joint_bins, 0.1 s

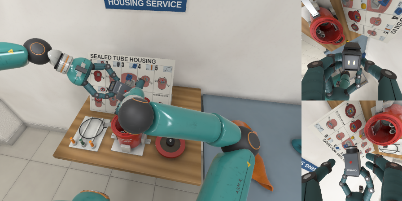R joints 94 46 -35 135 -126 102 107, 470 -26 294, 74 35 -58, -67 42 -61, 74, tips 0 -49 145, 12 42 146, -12 42 147. L joints -27 146 57 99 -14 38 -2, 500 46 300, 21 -74 -64, 85 -19 50, 40, tips 0 28 145, 12 -29 146, -12 -29 147. Torso joints 434. Base. Camera 101 -188 702, 66 16 -74, 21 -98 -3

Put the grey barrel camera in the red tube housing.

131 138 121 125 137 126 147 145 128 129 127 128 128 128 128 128 128 139 121 119 143 118 116 134 51 128 128 128 128 128 128 128 128 128 129 128 128 128
